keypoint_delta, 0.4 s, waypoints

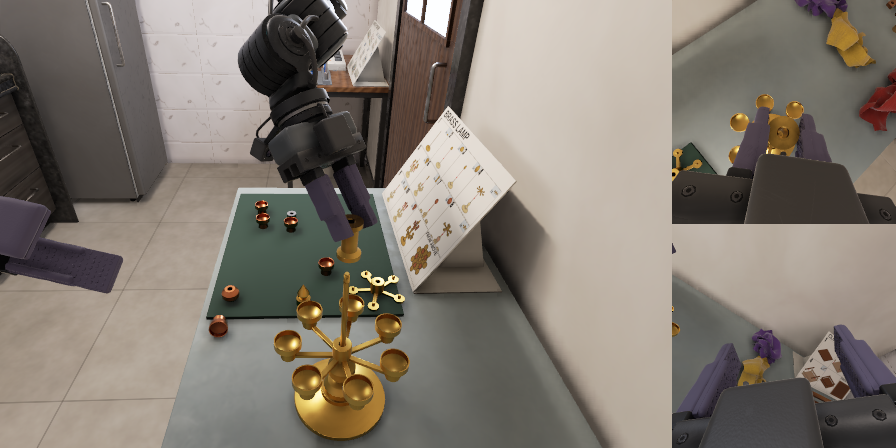R -167 167 212, 98 17 -10, 7 -79 -61, 94. L 28 264 405, 44 77 -47, -73 0 -69, 29. Base. Camera 597, 2 55 84, 100 -3 0

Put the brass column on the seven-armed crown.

R500500500500500500500500500 L499601502508499506494499492 B500500500
